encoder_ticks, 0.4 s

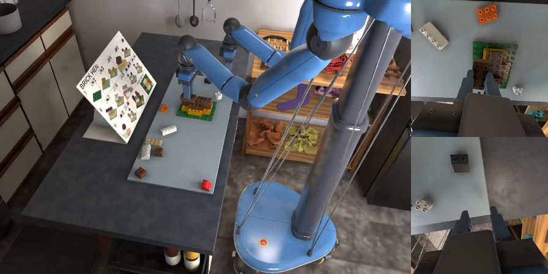R joints 20 -3 117 0 -113 -20, 383 -324 987, 0 0 -100, 0 -100 0, 41. L joints -31 27 83 0 -111 23, 516 -47 1035, 0 1 -100, -14 -99 -1, 24. Torso joints 820. Base. Camera 251 1058 1910, 12 -70 -71, -98 -19 2
2270,2008,3375,2045,761,1824,41,1693,2361,2997,2044,783,2307,24,820,0,0,2048

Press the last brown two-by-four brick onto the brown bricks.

2269,2007,3377,2045,761,1825,41,1658,2402,2883,2050,862,2424,1,820,0,0,2048
